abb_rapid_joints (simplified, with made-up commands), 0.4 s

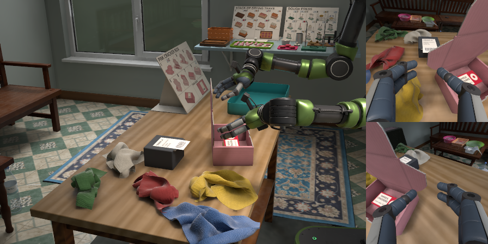R joints 12 2 94 66 -86 31, 573 -147 950, 77 39 -50, 45 -89 0, 40, tips 0 -29 145, 12 28 147, -12 28 147. L joints 19 2 96 66 -91 30, 564 210 950, 79 -34 -50, -40 -92 0, 40, tips 0 29 146, 12 -28 146, -12 -28 147. Torso joints 668. Base. Camera 618 1442 1466, 7 -93 -37, -100 -6 -2
T_ROB_R: MoveAbsJ [11.5,2.3,94.5,66.2,-86.4,31.3], v10, fine, tool0;
T_ROB_R: g_MoveTo 40.3;
T_ROB_R: Set_thumb [0.0,-29.3,145.3];
T_ROB_R: Set_index [11.5,28.4,146.5];
T_ROB_R: Set_middle [-11.5,27.8,146.6];
T_ROB_L: MoveAbsJ [19.0,1.7,95.6,66.3,-90.6,30.0], v10, fine, tool0;
T_ROB_L: g_MoveTo 39.7;
T_ROB_L: Set_thumb [0.0,29.1,145.5];
T_ROB_L: Set_index [11.5,-27.5,146.3];
T_ROB_L: Set_middle [-11.5,-27.9,146.5];
Set_torso [668.3];
Set_base [0.0,0.0,0.0];

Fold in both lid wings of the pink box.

T_ROB_R: MoveAbsJ [11.0,8.0,86.3,66.9,-89.9,28.2], v100, fine, tool0;
T_ROB_R: g_MoveTo 39.9;
T_ROB_R: Set_thumb [0.0,-29.4,145.3];
T_ROB_R: Set_index [11.5,28.1,146.5];
T_ROB_R: Set_middle [-11.5,27.9,146.5];
T_ROB_L: MoveAbsJ [18.3,7.3,88.4,66.8,-94.3,26.7], v80, fine, tool0;
T_ROB_L: g_MoveTo 39.9;
T_ROB_L: Set_thumb [0.0,28.3,145.5];
T_ROB_L: Set_index [11.5,-27.6,145.9];
T_ROB_L: Set_middle [-11.5,-27.4,146.1];
Set_base [0.2,0.0,0.0];
